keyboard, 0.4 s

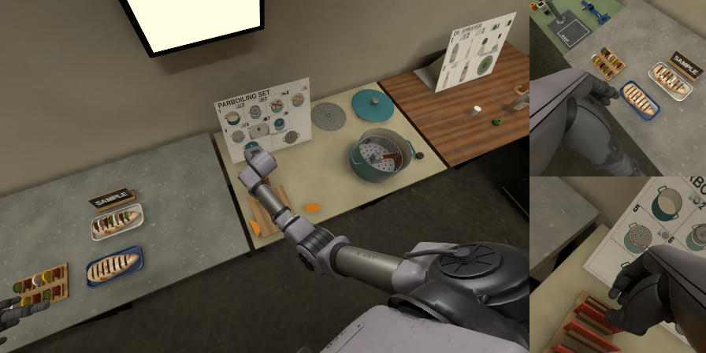R -56 825 418, 0 100 0, -38 0 92, 14, tips 15 33 124, 22 61 125, 5 61 125, -11 40 66, -27 38 60. L -468 487 -63, 40 86 32, 90 -44 6, 96, tips 15 12 123, 26 -105 124, 5 -106 125, -16 -106 122, -40 -102 103. Base. Head -35 66. Camera 933, 0 91 41, 100 0 0

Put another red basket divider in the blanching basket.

R> d1 f5 w1 x1
